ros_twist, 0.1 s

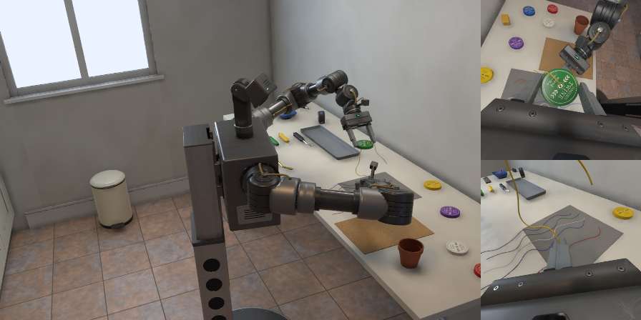R 549 73 91, 38 83 -41, 92 -36 13, 0. L 536 136 252, 12 -70 -70, -99 -17 0, 69. Base. Camera -107 -1478 1019, 8 90 -43, 99 -13 -7

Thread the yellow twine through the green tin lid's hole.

right_twist: {linear: {x: 0.000, y: 0.000, z: 0.000}, angular: {x: 0.00, y: 0.00, z: 0.00}}
right_gripper: {position: 0.000}
left_twist: {linear: {x: 0.000, y: 0.000, z: 0.000}, angular: {x: 0.00, y: 0.00, z: 0.00}}
left_gripper: {position: 0.055}
cmd_vel: {linear: {x: 0.000, y: 0.000}, angular: {z: 0.00}}
